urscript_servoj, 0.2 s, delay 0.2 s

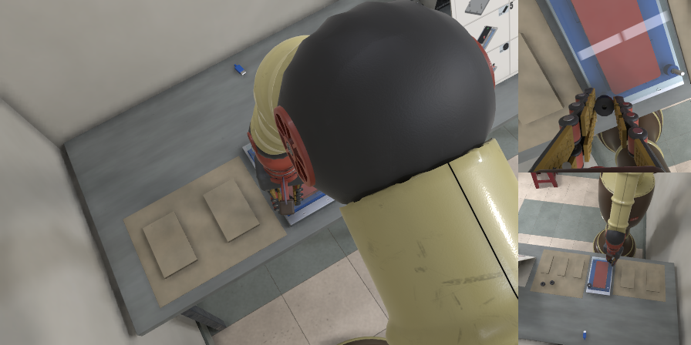R joints 33 18 41 94 0 26 16, 459 -275 68, 0 0 -100, -75 -66 0, 23. Torso joints 330. Base. Camera 236 -27 900, 33 -29 -90, -82 -55 -13
servoj([0.5721, 0.3221, 0.7153, 1.6488, 0.0032, 0.4497, 0.2741])
rq_move(210)
set_torso([0.330])
set_base([0.000, 0.000, 0.0000])

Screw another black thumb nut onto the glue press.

servoj([0.5710, 0.3245, 0.7130, 1.6477, 0.0130, 0.4577, 1.1640])
rq_move(228)
set_base([0.000, 0.000, 0.0003])
